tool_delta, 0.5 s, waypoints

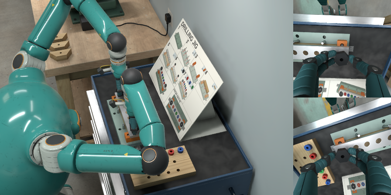R -67 1224 1145, 0 100 1, -3 -1 100, 31, tips 0 -26 145, 12 22 146, -12 23 146. L -126 1225 1348, 0 100 0, -26 0 96, 29, tips 0 24 146, 12 -22 146, -12 -24 147. Base. Camera 1313, -1 69 73, 100 2 0

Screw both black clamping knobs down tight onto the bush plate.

R500500500501500584482t500510498i500495499m500494499 L500500500500500584483t500486495i500510497m500510497 B500500500
